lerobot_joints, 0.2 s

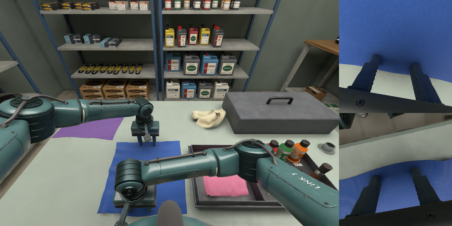R joints 59 -1 -94 99 59 -91 100, 276 94 14, 0 1 -100, -2 100 1, 49. L joints 81 18 -108 68 89 -69 53, 536 100 14, 1 1 -100, -1 100 1, 49. Torso joints 429. Base. Head 0 40. Camera 113 0 546, 77 0 -64, 0 -100 0
{"right_j1.pos": 59.5, "right_j2.pos": -0.5, "right_j3.pos": -94.4, "right_j4.pos": 99.5, "right_j5.pos": 59.1, "right_j6.pos": -90.7, "right_j7.pos": 99.9, "right_grip.pos": 44, "left_j1.pos": 81.4, "left_j2.pos": 17.6, "left_j3.pos": -107.6, "left_j4.pos": 68.2, "left_j5.pos": 88.7, "left_j6.pos": -68.5, "left_j7.pos": 53.0, "left_grip.pos": 45, "t1.pos": 428.6, "forward.pos": 0.0, "left.pos": 0.0, "turn_left.pos": 0.0, "pan.pos": 0.0, "tilt.pos": 39.9}

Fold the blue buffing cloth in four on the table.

{"right_j1.pos": 59.3, "right_j2.pos": -0.5, "right_j3.pos": -94.5, "right_j4.pos": 99.4, "right_j5.pos": 59.1, "right_j6.pos": -90.5, "right_j7.pos": 99.7, "right_grip.pos": 44, "left_j1.pos": 81.1, "left_j2.pos": 17.4, "left_j3.pos": -107.8, "left_j4.pos": 67.7, "left_j5.pos": 88.7, "left_j6.pos": -68.5, "left_j7.pos": 52.9, "left_grip.pos": 45, "t1.pos": 428.1, "forward.pos": 0.0, "left.pos": 0.0, "turn_left.pos": 0.0, "pan.pos": 0.0, "tilt.pos": 40.0}
